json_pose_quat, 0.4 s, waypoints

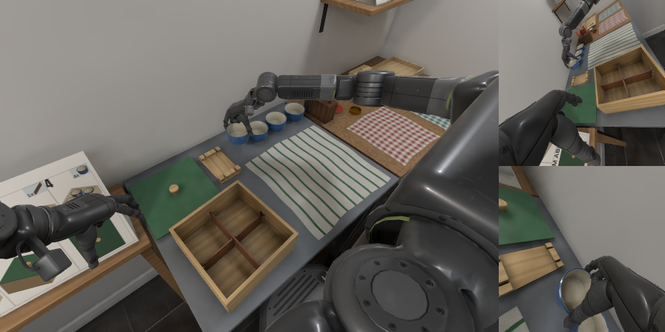R 630 -96 92, 0 0 -100, 89 45 0, 63, tips 15 -9 124, 15 95 126, 6 44 64, -10 40 57, -21 40 52. L 398 397 242, 0 -1 -100, -42 91 -1, 96, tips 15 12 123, 24 -105 125, 6 -107 125, -10 -40 66, -22 -39 60. Base. Camera 60 329 692, 50 -42 -75, -66 -75 -2
{"right": {"position": [0.630, -0.096, 0.092], "rotation": [0.002, 0.526, 0.850, 0.001], "gripper": 0.063, "thumb": [0.015, -0.009, 0.124], "index": [0.015, 0.095, 0.126], "middle": [0.006, 0.044, 0.064], "ring": [-0.010, 0.040, 0.057], "little": [-0.021, 0.040, 0.052]}, "left": {"position": [0.398, 0.397, 0.242], "rotation": [0.002, 0.213, -0.977, 0.005], "gripper": 0.096, "thumb": [0.015, 0.012, 0.123], "index": [0.024, -0.105, 0.125], "middle": [0.006, -0.107, 0.125], "ring": [-0.010, -0.040, 0.066], "little": [-0.022, -0.039, 0.060]}, "base": [0.000, 0.000, 0.000]}

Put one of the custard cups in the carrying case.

{"right": {"position": [0.592, -0.067, 0.163], "rotation": [-0.001, 0.516, 0.856, -0.001], "gripper": 0.048, "thumb": [0.016, 0.011, 0.128], "index": [0.016, 0.076, 0.127], "middle": [0.006, 0.044, 0.063], "ring": [-0.010, 0.042, 0.056], "little": [-0.021, 0.041, 0.052]}, "left": {"index": [0.024, -0.106, 0.124], "middle": [0.006, -0.106, 0.125], "ring": [-0.010, -0.041, 0.067], "little": [-0.021, -0.039, 0.060]}}
